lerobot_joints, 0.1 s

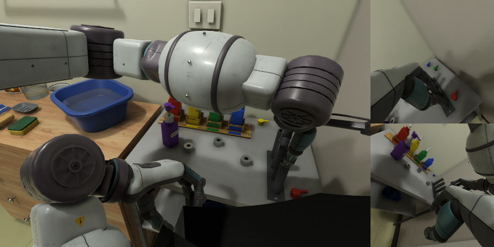R joints 16 -5 -52 138 -67 -115 19, 377 -19 911, 0 -39 -92, 95 -29 12, 50, tips 22 23 154, 30 93 155, 6 93 154. L joints 99 10 -92 108 39 -95 96, 612 -203 942, 0 -1 -100, -100 1 0, 3, tips 22 -45 154, 30 -71 155, 6 -66 155. Torso joints 479. Base. Camera 163 -145 1306, 74 37 -57, 44 -90 -2
{"right_j1.pos": 16.2, "right_j2.pos": -4.5, "right_j3.pos": -52.0, "right_j4.pos": 138.2, "right_j5.pos": -67.2, "right_j6.pos": -115.0, "right_j7.pos": 19.1, "right_grip.pos": 42, "right_thumb_x.pos": 21.5, "right_thumb_y.pos": 23.1, "right_thumb_z.pos": 153.6, "right_index_x.pos": 29.7, "right_index_y.pos": 93.0, "right_index_z.pos": 154.6, "right_middle_x.pos": 5.9, "right_middle_y.pos": 93.3, "right_middle_z.pos": 154.2, "left_j1.pos": 99.3, "left_j2.pos": 10.4, "left_j3.pos": -91.6, "left_j4.pos": 108.1, "left_j5.pos": 39.3, "left_j6.pos": -94.5, "left_j7.pos": 96.1, "left_grip.pos": 3, "left_thumb_x.pos": 21.6, "left_thumb_y.pos": -45.2, "left_thumb_z.pos": 153.5, "left_index_x.pos": 30.1, "left_index_y.pos": -70.9, "left_index_z.pos": 155.0, "left_middle_x.pos": 5.5, "left_middle_y.pos": -66.3, "left_middle_z.pos": 154.8, "t1.pos": 479.2, "forward.pos": 0.0, "left.pos": 0.0, "turn_left.pos": 0.0}

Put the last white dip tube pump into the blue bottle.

{"right_j1.pos": 16.2, "right_j2.pos": -4.5, "right_j3.pos": -52.0, "right_j4.pos": 138.2, "right_j5.pos": -67.2, "right_j6.pos": -115.0, "right_j7.pos": 19.1, "right_grip.pos": 42, "right_thumb_x.pos": 21.6, "right_thumb_y.pos": 23.1, "right_thumb_z.pos": 153.7, "right_index_x.pos": 29.7, "right_index_y.pos": 92.5, "right_index_z.pos": 154.7, "right_middle_x.pos": 5.9, "right_middle_y.pos": 93.5, "right_middle_z.pos": 154.3, "left_j1.pos": 99.3, "left_j2.pos": 10.3, "left_j3.pos": -91.6, "left_j4.pos": 108.1, "left_j5.pos": 39.3, "left_j6.pos": -94.6, "left_j7.pos": 96.1, "left_grip.pos": 0, "left_thumb_x.pos": 21.6, "left_thumb_y.pos": -50.7, "left_thumb_z.pos": 151.5, "left_index_x.pos": 30.1, "left_index_y.pos": -67.3, "left_index_z.pos": 153.0, "left_middle_x.pos": 5.6, "left_middle_y.pos": -67.9, "left_middle_z.pos": 153.7, "t1.pos": 479.2, "forward.pos": 0.0, "left.pos": 0.0, "turn_left.pos": 0.0}
